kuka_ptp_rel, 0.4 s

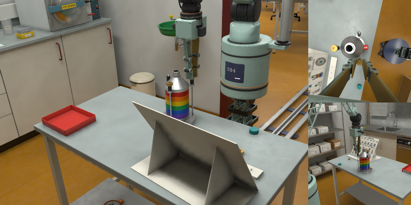R joints -8 29 115 0 35 95, 690 94 233, 0 0 -100, -100 -5 0, 26. Torso joints 156. Base. Camera 1793 890 756, -66 -62 -44, -66 75 -6

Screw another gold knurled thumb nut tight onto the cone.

PTP_REL {A1 -0.07, A2 0.09, A3 0.02, A4 -0.21, A5 -0.07, A6 34.77}
GRIP(16.3)
